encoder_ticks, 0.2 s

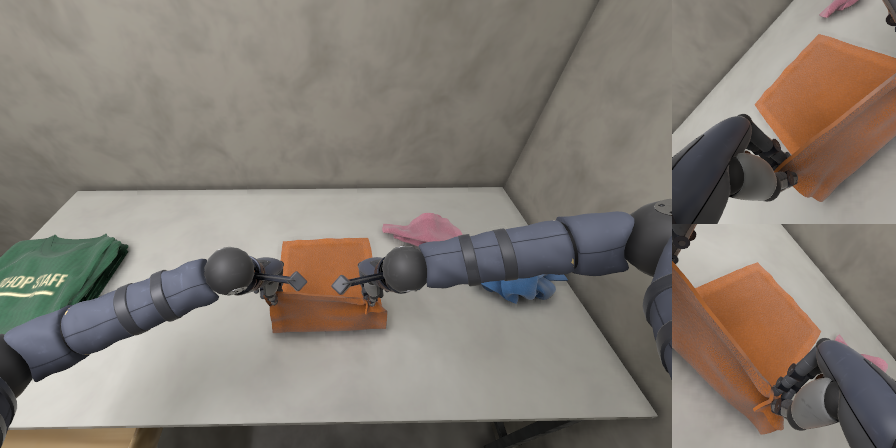R joints 85 33 -114 113 42 -60 84, 477 -76 917, -12 -3 -99, 96 25 -12, 0, tips 13 36 125, 21 51 126, 4 51 126, -12 47 121, -28 49 109. L joints 45 43 -66 117 33 -78 58, 476 136 921, -12 2 -99, -98 16 12, 0, tips 15 -40 125, 21 -52 126, 5 -50 125, -13 -47 122, -28 -49 109. Torso joints 782. Base. Head 0 45. Camera 132 0 1496, 71 0 -71, 0 -100 0
3011,2427,753,3334,2526,1362,3001,0,13,36,125,21,51,126,4,51,126,-12,47,121,-28,49,109,2561,2542,1293,3381,2418,1155,2706,0,15,-40,125,21,-52,126,5,-50,125,-13,-47,122,-28,-49,109,782,0,0,2048,2047,2560

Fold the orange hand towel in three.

3009,2397,750,3250,2603,1400,2935,0,19,70,109,19,31,116,5,40,120,-12,47,121,-28,49,109,2578,2511,1293,3297,2465,1168,2660,1,19,-73,108,19,-32,117,5,-41,121,-13,-47,122,-28,-50,109,782,0,0,2048,2047,2560
